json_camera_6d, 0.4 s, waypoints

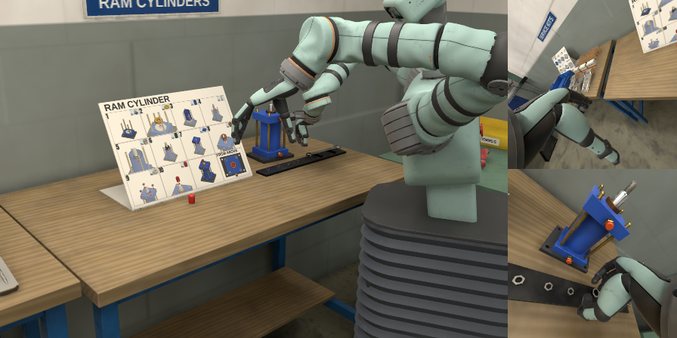R 157 -78 1771, 0 94 33, -22 -32 92, 12, tips 14 21 90, 15 55 91, 5 37 62. L 20 -57 976, -1 94 33, 100 1 1, 81, tips 13 10 103, 18 -89 104, 3 -90 105. Base. Camera 576, 1 -94 -33
{"right": {"position": [0.157, -0.078, 1.771], "rotation": [-0.977, 0.067, -0.204, -0.215, -0.323, 0.922], "gripper": 0.012, "thumb": [0.014, 0.021, 0.090], "index": [0.015, 0.055, 0.091], "middle": [0.005, 0.037, 0.062]}, "left": {"position": [0.020, -0.057, 0.976], "rotation": [-0.002, -0.329, 0.944, 1.000, 0.013, 0.006], "gripper": 0.081, "thumb": [0.013, 0.010, 0.103], "index": [0.018, -0.089, 0.104], "middle": [0.003, -0.090, 0.105]}, "base": [0.000, 0.000, 0.000]}

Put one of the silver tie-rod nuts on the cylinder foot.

{"right": {"position": [0.152, -0.061, 1.783], "rotation": [-0.980, 0.055, -0.189, -0.197, -0.326, 0.925], "gripper": 0.011, "thumb": [0.014, 0.023, 0.090], "index": [0.014, 0.056, 0.092], "middle": [0.006, 0.037, 0.062]}, "left": {"position": [0.020, -0.057, 0.977], "rotation": [-0.002, -0.329, 0.944, 1.000, 0.011, 0.006], "gripper": 0.081, "thumb": [0.013, 0.010, 0.103], "index": [0.018, -0.089, 0.104], "middle": [0.003, -0.090, 0.105]}, "base": [0.000, 0.000, 0.000]}
